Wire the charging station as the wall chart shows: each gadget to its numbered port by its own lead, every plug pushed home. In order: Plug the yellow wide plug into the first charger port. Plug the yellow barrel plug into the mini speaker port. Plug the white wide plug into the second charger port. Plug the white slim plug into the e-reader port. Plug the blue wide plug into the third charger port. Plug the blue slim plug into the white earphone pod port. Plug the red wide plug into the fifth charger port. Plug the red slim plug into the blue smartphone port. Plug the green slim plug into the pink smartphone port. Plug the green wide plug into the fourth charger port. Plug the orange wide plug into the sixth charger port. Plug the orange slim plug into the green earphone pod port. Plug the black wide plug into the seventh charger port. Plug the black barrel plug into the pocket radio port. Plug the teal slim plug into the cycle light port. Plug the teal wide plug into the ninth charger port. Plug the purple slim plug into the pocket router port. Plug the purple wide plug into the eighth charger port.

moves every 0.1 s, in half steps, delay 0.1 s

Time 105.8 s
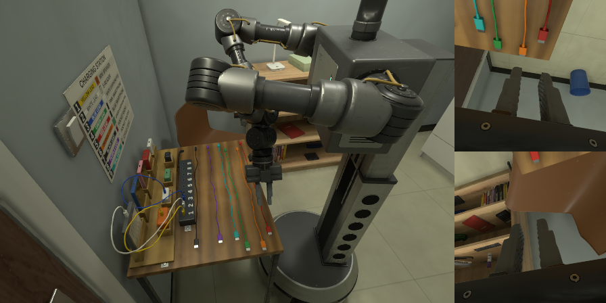C539 R515652494496587550400500493018e497547492 L524652367504587450600500508022e489551371

B500500515
R501500504 L499500504
hold
hold
hold
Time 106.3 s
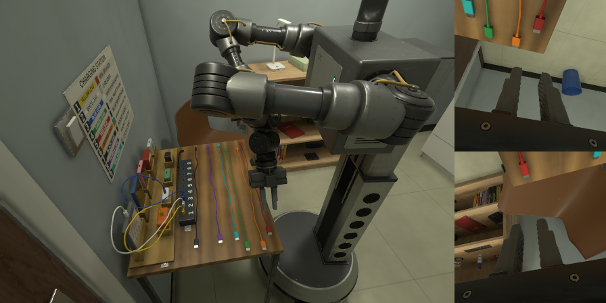C539 R510652488493587549401500486018e494547487 L528652363507587451599500514022e492551365

hold
R497522495500498500500 L504524495
R494550492 L506550493500498500500
R494574492500498500500 L504574493
R495582495 L499582496500498500500
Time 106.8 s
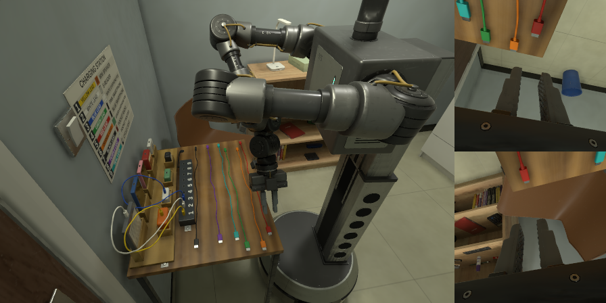C539 R510657488492587549401500486018e493551486 L529657362507587451599500515022e491557365

R499576498 L501576498
R500556500 L502556501
R502530501 L502530501
hold
hold
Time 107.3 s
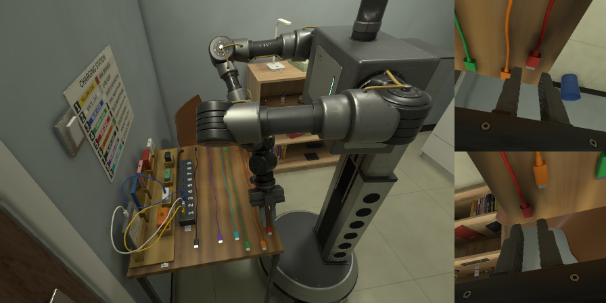C539 R509673487492587549401500485018e492567484 L529673361508586450599500516022e491572365

hold
hold
R500512500500498500500 L499512502
R500526500 L499526502
R498530499 L500530500
R498524499 L500524500
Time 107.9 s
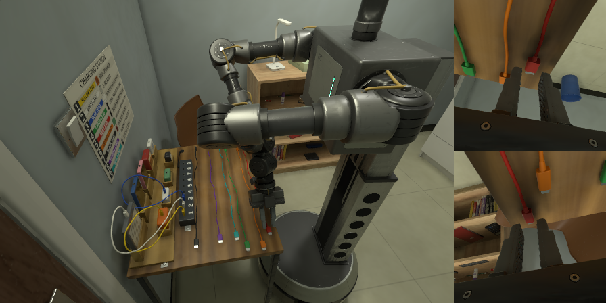C539 R509676487492587549401499484018e492569484 L528676361508587451599500516022e492575365

R500516500 L500516500
R502510499 L500510500
hold
hold
R501504498500500500483 L502504501500500500478
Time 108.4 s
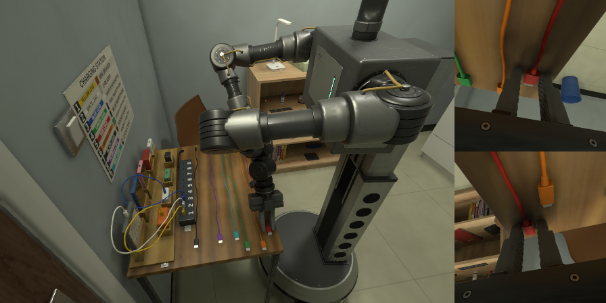C539 R509679487491586550401499484018e493573484 L528679361508587450599500516021e492578365

hold
hold
R498504499498500499500
R496504499 L499504498
hold
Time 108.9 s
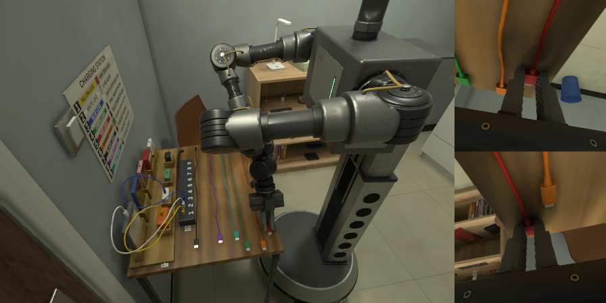C539 R509679487491586550401499484011e493573483 L529679362508586450599500515015e492578365

hold
hold
R498480499e499476498 L499480498e497476503
R498452499 L499454498
R497418497 L499422498
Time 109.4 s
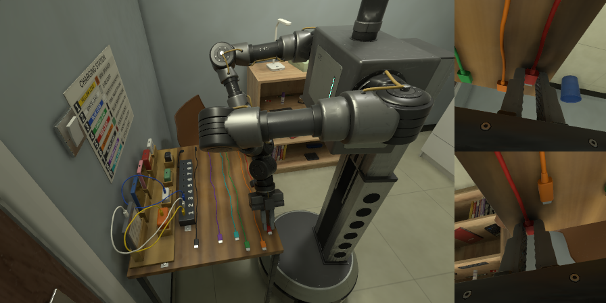C539 R509677487492587549401500484011e493571483 L528677361508587451599500515015e492577365

R495400495498502501500 L496402499501498502500
R477396485492508506500 L477396492506492508500
R457408469485514510500 L455404483511486513500
R432426452479520515500 L430422474515480521500e514390406
R415442441474524520500 L413436470518476526500
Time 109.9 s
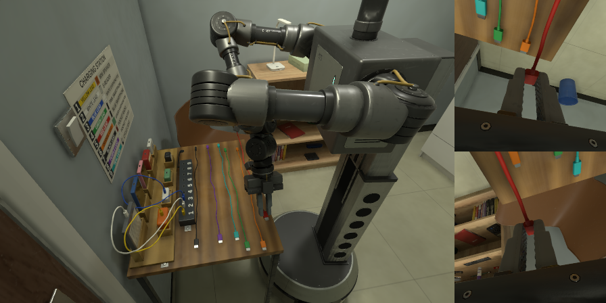C539 R504655483490589544401495489011e494548489 L524655360505589455598505520015e491553357

R408452437471526523500e516450533 L406446466521474529500
R408454437469526522500e515460529 L403448467522474531500
R408454437469526522500e512470524 L403448467522474531500
R406454436468526524500e509480521 L401446466522474531500
R404456436468526524500e506486514 L399446466522474531500
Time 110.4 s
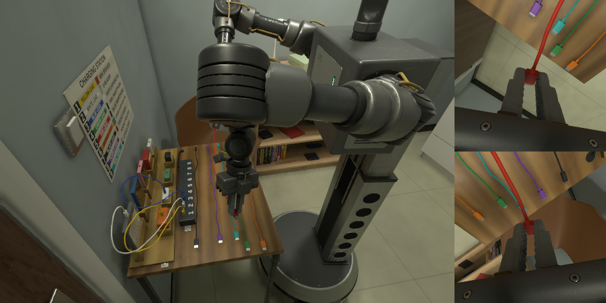C539 R481641467481595524404477516011e497535497 L500640351490595472587522545015e501533327

R404454436468528524500 L398446463522474533500
R404452436468528524500 L400446464522474533500
R404452436468528524500 L400446464522472531500e547512422
R406454434468526524500 L402446464522472531500e543518429
R408458429468526524500 L402446464524470534500
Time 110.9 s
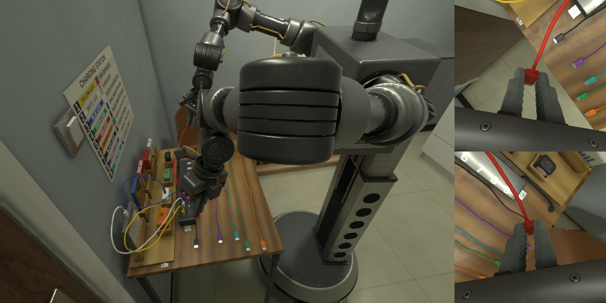C539 R456629451465594504418467546011e498533498 L474625342469594486565532569015e514529303

R412462420466528526500 L409452469527468539500
R421470412466530526500 L423464477528466541500
R432478402466530526500 L446478485529464543500
R440486394466530526500 L466490495529464543500
R451496391468528526500 L484500500530466542500
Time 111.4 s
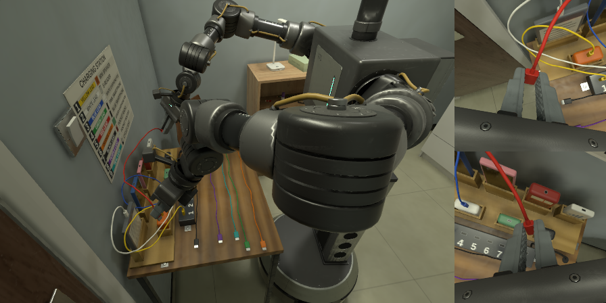C539 R433619427443581488443471577011e496538488 L452614335439579494526527593015e523536291

R457500384468528526500 L493504504529468539500
R461502385468528526500e502548403 L497504503522474531500
R463502386466528526500 L499504504515482521500
R465502388466528526500 L499502502507490510500
R465506393468526524500
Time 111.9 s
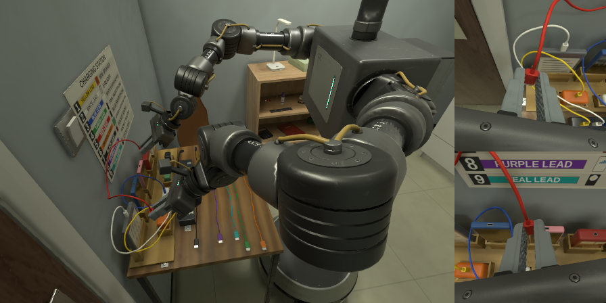C539 R421618398423562484470487595011e496550466 L450615335421561491498512599015e524544287

R474526414476520518500e526578408
R485546442484514514500e525586440
R493556471e514576473
R500552492e505556495
R502532501499500502500e501532502
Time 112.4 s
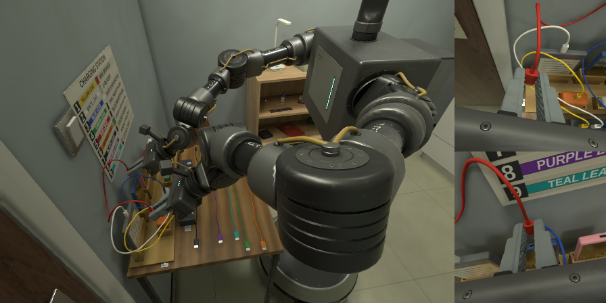C539 R416627382414550487485500599011e501569446 L450615335421561491497511599015e523544287

hold
hold
hold
hold
hold
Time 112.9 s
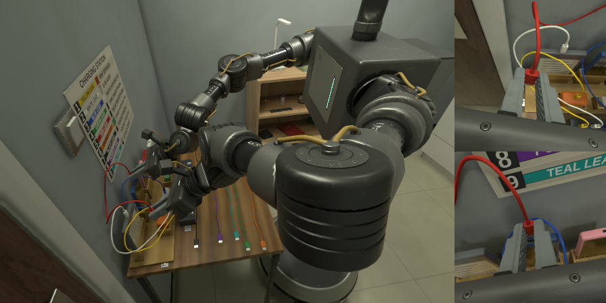C539 R416629381414550487485500599011e501573447 L450615335421561491497511599015e523544287

R500502500
R501506496
R502508494e502514499
R502510494e502518501
R501512496e502516499
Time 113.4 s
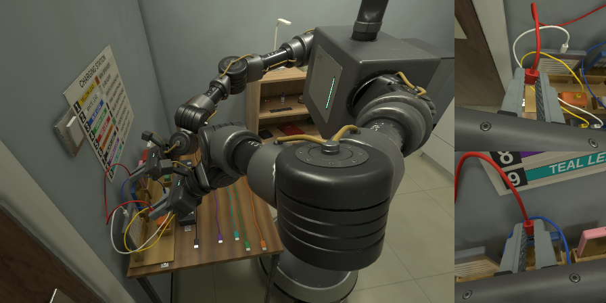C539 R416631381414550487485500599011e502574446 L450615335421561491497511599015e523544287

R503510497 Le499496502
R502510499
R502510501
R500512500
R500514500
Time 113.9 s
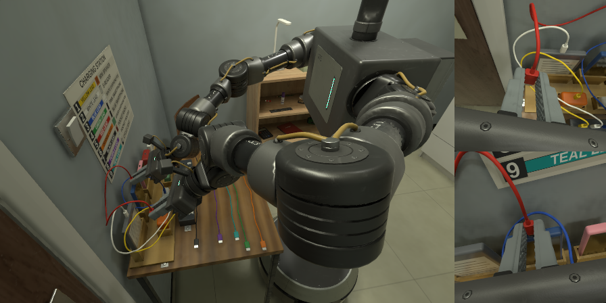C539 R417633380414549487485500599011e502577446 L450615335421560491497511599015e523544287

R500516500e501514502
R500520500e501518504
R498522499e504520501
R498526499
R498526501
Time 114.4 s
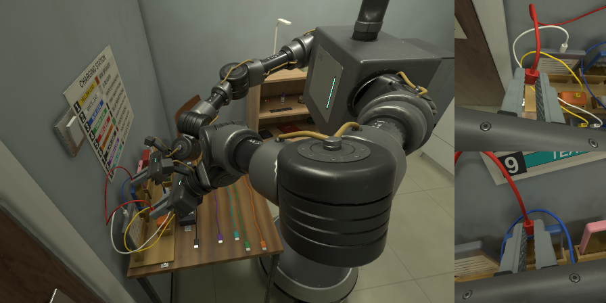C539 R417634380413548487485500599011e503580446 L450615335421560491497511599015e523544287

R499528502
R498502499501500496500
hold
hold
hold
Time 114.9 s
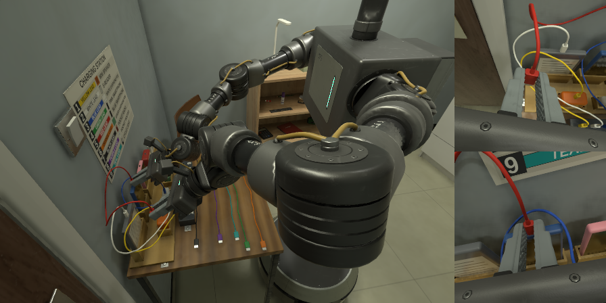C539 R416635380413548487485500599011e503580446 L450615335421561491497511599015e523544287

hold
hold
hold
hold
R502504501501498496510
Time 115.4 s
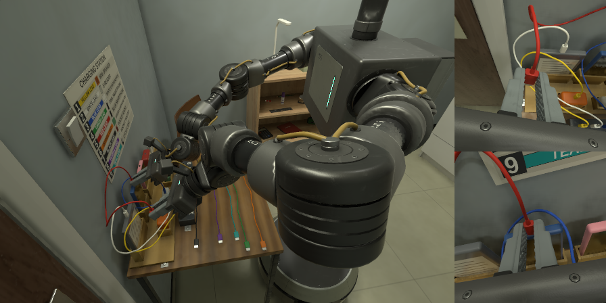C539 R416635380414549487485500599011e503580446 L450615335421561491497511599015e523544287

R502504501501498496507
hold
hold
R510492501
R528476506
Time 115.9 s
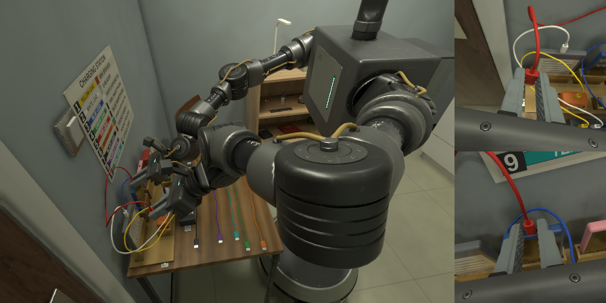C539 R417635380414550487484500599018e503580446 L450615335421561491497511599015e523544287

R539466515507496498500
R546468527521486493500
R546478538534474489500 L507510506502500501500
R539492546545468488500 L515528513504502499500
R535502553550464485500 L530552521506506500500
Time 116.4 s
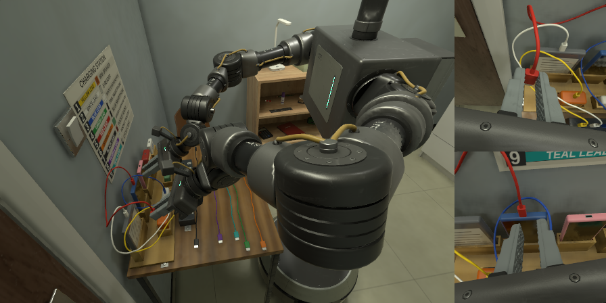C539 R427629386419557485471485595018e497572457 L451616336421561492497510599015e523544287

R534506563550464483500 L541574530510508501500
R538506573551464481500 L546584544512508501500
R539508584552466479500 L542582559512508501500e487566503
R542508595550468477500 L532572578508506500500e462556533
R543510605551470475500 L522558593504504499500e431544568
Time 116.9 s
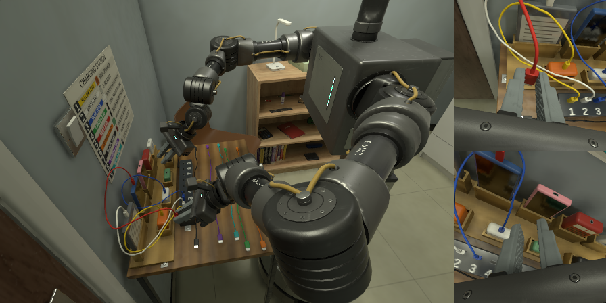C539 R437630404433573490441454566018e494562468 L460636346421561501503502600015e522559285

R546510612549470474500e499438539 L512548605502502499500e405528611
R549516615547472474500e504428532 L507544608e392522650
R546514617543476472500e507428527 L502538604e402526672
R549514615541480472500e507442527 L500536606e421538681
R551516614537482473500e505462535 L498536605e439526689
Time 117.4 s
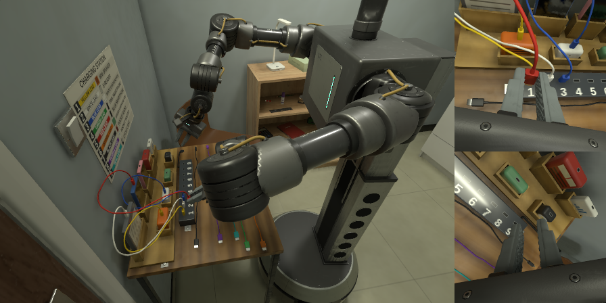C539 R447633429449586507420450532018e494547478 L463647371421561504505500600015e500567315

R552518612534482474500e505470533 L498536605e459504692
R554522611532484474500e507472527 L490536603499494504500e479496694
R554522611530486473500e505482526 L480536600498488508500e497504688
R555524607528488473500 L468534585499484510500e515524647
R558526603528488473500 L453534566499480512500
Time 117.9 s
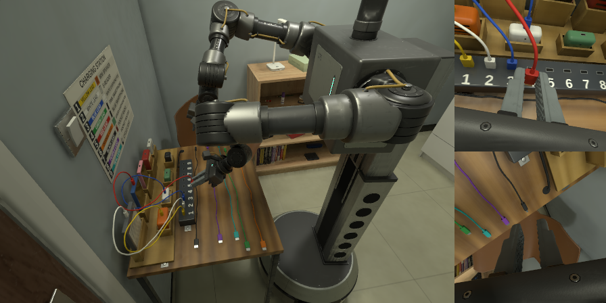C539 R462639461468590528406466503018e495539486 L460657401419558500500500600015e491571363

R562530598524488473500 L446528537498478514500
R562534596522490473500 L450522509499480512500
R565536595520490474500 L464512496500486508500
R563536586517492476500 L481504493
R557532572514494479500
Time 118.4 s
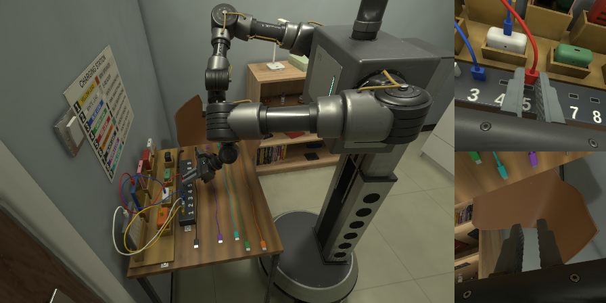C539 R478647486485589544401489488018e495543497 L449663407415551487484500599015e495580379

R545526554511496484500
R527516530507496491500
R513508514
R503502503501500498500 L500500500499500502500
hold
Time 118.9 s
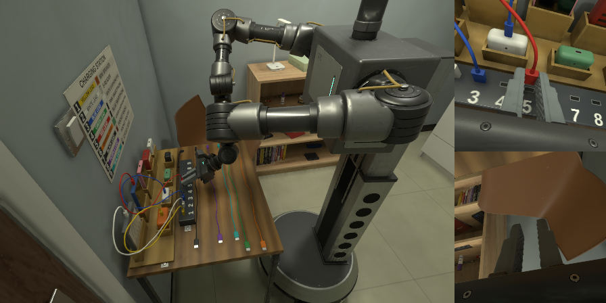C539 R486652496492587549401499485018e495548502 L449663407415551487484500599015e495580379

hold
hold
L499502502
L499506504
L500510506
L500512506e502514499
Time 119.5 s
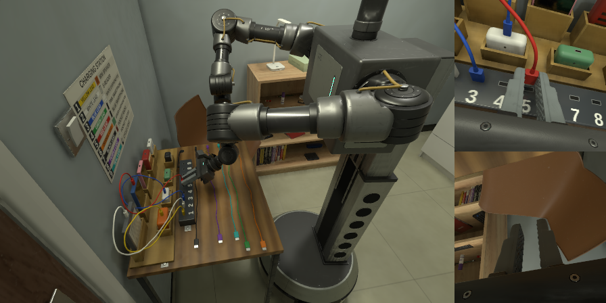C539 R486652496492587549401500485018e495548502 L449664407414550486484500599015e495581380

L501512504e500516492
L500512500e499516487
L500510500e499516487
L500510500e501518488
L500514500e501516490
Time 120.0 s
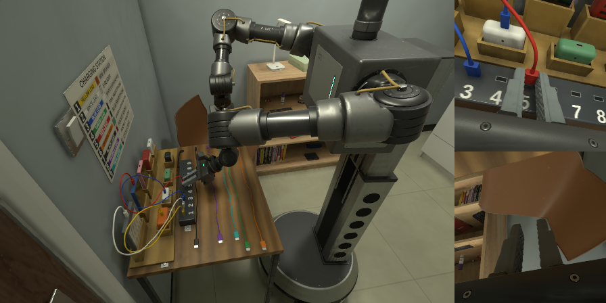C539 R486652496492587549401500485018e495548502 L449667408414550486484500599015e496585378

L500516500e499516487
R498500499 L501518498e501516488
L501522498e501516488
L501524498e500516485
L498502499500500500500e500500500
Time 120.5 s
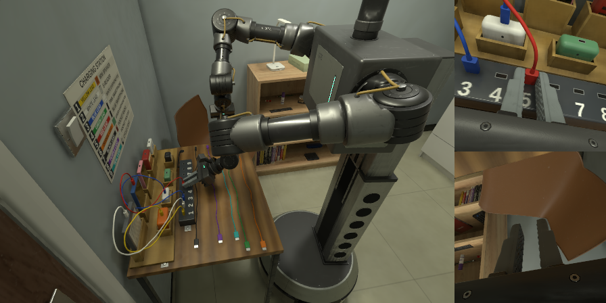C539 R486652496492587549401500485018e495548502 L449669408413548486484500599015e497589376

L500502500501500496500
hold
hold
hold
hold
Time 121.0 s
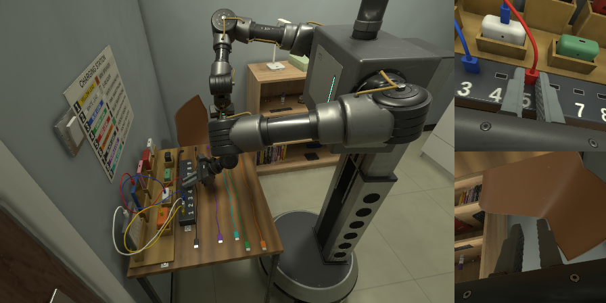C539 R486652496492587549401500485018e495548502 L449669408414549487484500599015e496589376

L500502500500500500510
L501502498501500498507
hold
hold
hold
L510492503499508496500
